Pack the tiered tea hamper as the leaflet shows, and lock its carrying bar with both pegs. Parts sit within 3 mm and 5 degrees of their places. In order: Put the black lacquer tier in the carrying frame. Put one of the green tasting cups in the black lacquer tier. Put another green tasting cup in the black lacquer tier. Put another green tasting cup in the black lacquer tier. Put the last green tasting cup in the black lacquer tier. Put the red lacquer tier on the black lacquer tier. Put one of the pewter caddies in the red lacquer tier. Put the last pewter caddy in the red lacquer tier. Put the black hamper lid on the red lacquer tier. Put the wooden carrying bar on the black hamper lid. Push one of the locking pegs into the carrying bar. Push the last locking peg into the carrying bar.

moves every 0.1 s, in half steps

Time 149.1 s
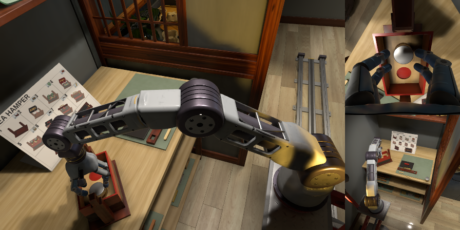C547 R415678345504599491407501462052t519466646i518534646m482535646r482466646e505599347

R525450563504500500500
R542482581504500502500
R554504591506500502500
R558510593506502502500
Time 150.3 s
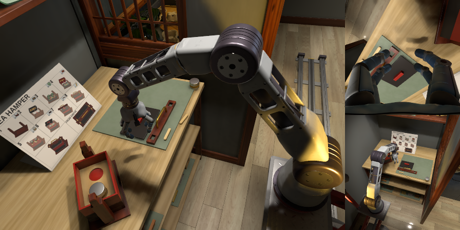C547 R449680403500600502406500465052t519466646i518534646m482535646r482466646e528579369

R556510593506502502500
R558510593506502502500
R558510591508502502500
R556510591
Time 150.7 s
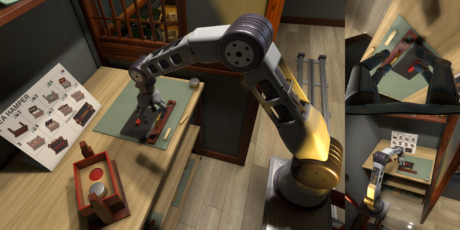C547 R461682424498600506406500466052t519466646i518534646m482535646r482466646e535576376

R556512593506502500500
R556512593506502502500
R556510591508502502500
R558510593508502502500
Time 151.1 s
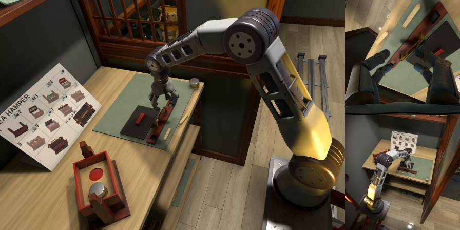C547 R473684444497599511406501467052t519466646i518534646m482535646r482466646e540577384

R556512593506500502500
R556512593506500502500
R556510591506502502500
R558510591506502502500
